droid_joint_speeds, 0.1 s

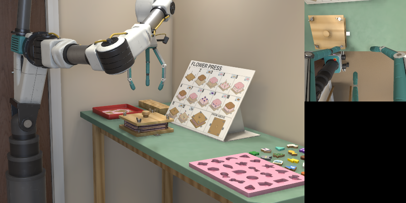R joints 98 80 -66 116 -78 113 -21, 389 -351 213, 0 0 -100, -50 -86 0, 99, tips 0 -56 199, 48 28 200, -48 28 199. Torso joints 259. Base. Camera -489 -1997 518, 47 86 -19, 88 -48 0

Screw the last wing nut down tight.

done
